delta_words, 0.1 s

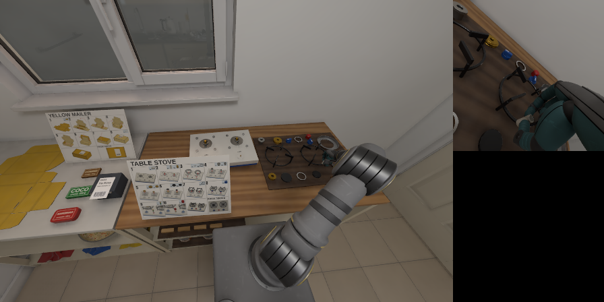R 506 630 474, 1 100 4, 20 -4 98, 1, tips 15 28 90, 16 46 91, 6 37 53. Base. Head -6 49. Camera 753, 0 75 66, 100 0 0

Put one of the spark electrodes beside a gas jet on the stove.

R left 69 away 19 ccw 6 close 1t500504499i501495498m500500500 B500500500
